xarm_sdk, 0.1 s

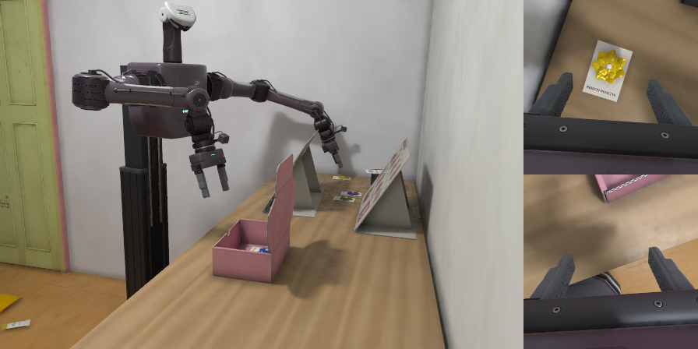R 423 -276 151, 31 -3 -95, -9 -100 0, 85. L 513 675 78, 38 20 -91, 46 -89 0, 85. Base. Camera 1132 -1360 503, -44 87 -23, 89 46 2
right.set_servo_cartesian([423.3, -276.0, 151.3, -179.9, -18.1, -5.3])
right.set_gripper_position(654)
left.set_servo_cartesian([512.5, 675.5, 78.2, -180.0, -25.2, 27.6])
left.set_gripper_position(658)
base.move(0.0, 0.0, 0.0)

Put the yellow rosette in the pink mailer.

right.set_servo_cartesian([423.9, -275.6, 151.1, -180.0, -18.1, -5.3])
left.set_servo_cartesian([525.5, 681.1, 52.7, -180.0, -25.1, 19.1])
base.move(0.0, 0.1, 0.0)
